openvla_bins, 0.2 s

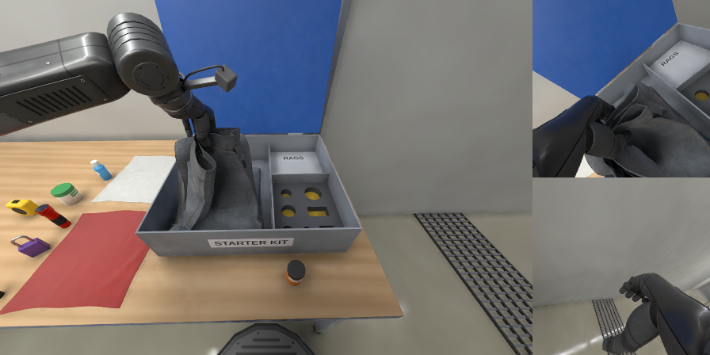R 528 -51 326, 20 52 83, 62 -73 31, 78, tips 15 0 124, 21 93 126, 4 93 125, -13 93 122, -27 92 108. L -142 -71 438, 0 78 63, -4 62 -78, 5, tips 22 -43 122, 19 -67 126, 4 -61 125, -12 -56 122, -28 -57 110. Base. Head 0 38. Camera 522, 0 -72 -69

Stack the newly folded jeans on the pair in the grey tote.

128 128 128 128 128 128 208 128 128 128 128 128 128 128 128 128 128 128 128 128 128 128 127 126 142 124 128 130 0 128 128 128 128 128 128 128 128 128 128 128 128 128 128 128 128 128 128 128 128
